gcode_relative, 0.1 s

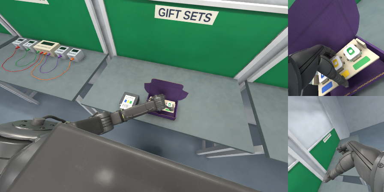R 395 -468 605, 93 -5 -37, -5 -100 2, 81, tips 13 -10 103, 18 89 104, 3 90 105, -11 90 102, -24 88 86. L 497 4 82, 3 -5 -100, -100 -1 -3, 81, tips 13 12 103, 17 -85 105, 3 -87 105, -10 -85 103, -24 -82 89. Base. Head 17 57. Camera 119 18 745, 51 16 -84, 29 -96 0

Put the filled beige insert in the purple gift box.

T2 G91 G1 X0.0 Y0.0 Z0.0 A0.0 B0.0 C0.0 S70.2
